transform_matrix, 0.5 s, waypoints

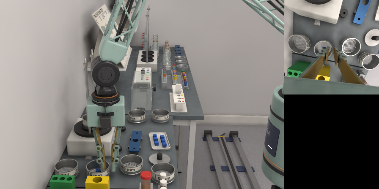R 747 184 48, 0 0 -100, -100 -9 0, 21. Camera 594 1161 703, 3 -93 -37, -100 -4 0
matrix: 0.087 -0.996 0.002 0.747 -0.996 -0.087 0.002 0.184 -0.002 -0.002 -1.000 0.048; gripper: 0.021

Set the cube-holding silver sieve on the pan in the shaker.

matrix: 0.087 -0.996 0.001 0.746 -0.996 -0.087 0.002 0.184 -0.002 -0.002 -1.000 0.049; gripper: 0.000
